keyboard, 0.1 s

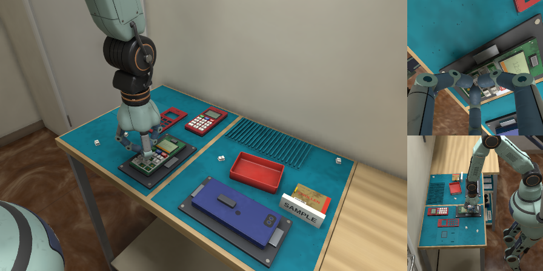R -132 434 489, 0 100 0, 100 0 -10, 9, tips 0 -12 132, 11 6 133, -11 6 132. Base. Camera 471, 2 61 79, 100 -4 0

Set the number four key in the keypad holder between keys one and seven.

> f2 x9
